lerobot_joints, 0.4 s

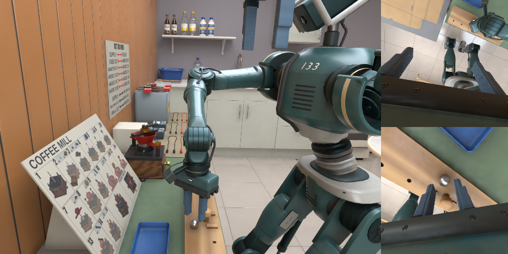R joints 88 -5 -113 77 -87 68 41, 416 87 817, 0 0 -100, 66 -75 0, 35. L joints 146 52 -105 100 -51 113 -129, 350 261 1249, 0 0 -100, 0 -100 0, 110. Torso joints 383. Base. Camera 541 684 1224, -17 -95 -26, -99 17 3
{"right_j1.pos": 87.8, "right_j2.pos": -4.7, "right_j3.pos": -112.7, "right_j4.pos": 77.4, "right_j5.pos": -87.1, "right_j6.pos": 67.7, "right_j7.pos": 40.6, "right_grip.pos": 32, "left_j1.pos": 146.0, "left_j2.pos": 52.3, "left_j3.pos": -104.8, "left_j4.pos": 99.7, "left_j5.pos": -50.6, "left_j6.pos": 113.5, "left_j7.pos": -128.7, "left_grip.pos": 100, "t1.pos": 383.4, "forward.pos": 0.0, "left.pos": 0.0, "turn_left.pos": 0.0}

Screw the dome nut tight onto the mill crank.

{"right_j1.pos": 84.6, "right_j2.pos": -5.6, "right_j3.pos": -114.6, "right_j4.pos": 74.8, "right_j5.pos": -89.0, "right_j6.pos": 65.5, "right_j7.pos": 40.0, "right_grip.pos": 32, "left_j1.pos": 146.0, "left_j2.pos": 52.3, "left_j3.pos": -104.8, "left_j4.pos": 99.7, "left_j5.pos": -50.6, "left_j6.pos": 113.5, "left_j7.pos": -128.6, "left_grip.pos": 100, "t1.pos": 383.4, "forward.pos": 0.1, "left.pos": 0.0, "turn_left.pos": 0.0}
